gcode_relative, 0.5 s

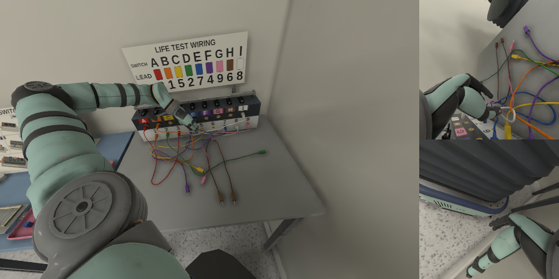R 57 -299 383, -21 -43 -88, 50 72 -47, 81, tips 13 -10 103, 18 89 104, 3 90 105. L 430 454 961, 36 2 -93, -3 100 0, 12, tips 13 -22 105, 13 -56 105, 6 -36 62. Base. Head 41 37. Camera 137 58 1347, 51 52 -68, 65 -76 -10

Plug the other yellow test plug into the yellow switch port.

T2 G91 G1 X-23.1 Y-24.5 Z-12.3 A-0.2 B1.1 C-19.9 S11.7
